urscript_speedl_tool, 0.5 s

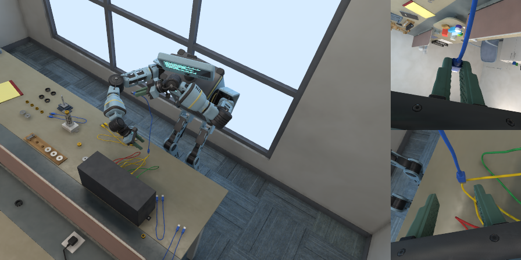R -164 1425 1183, 68 73 -4, -7 1 -100, 50. L -176 1009 1181, -86 50 7, -8 0 -100, 13. Base. Camera 1568, 9 72 68, 99 -12 0

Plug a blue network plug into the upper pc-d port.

speedl(in_tool([0.006, 0.003, 0.025, -0.09, 0.00, 0.06]), a=5) # right
rq_move(140) # right
speedl(in_tool([0.000, 0.000, 0.000, 0.00, 0.00, 0.00]), a=5) # left
rq_move(255) # left
set_base([0.000, 0.000, 0.000])
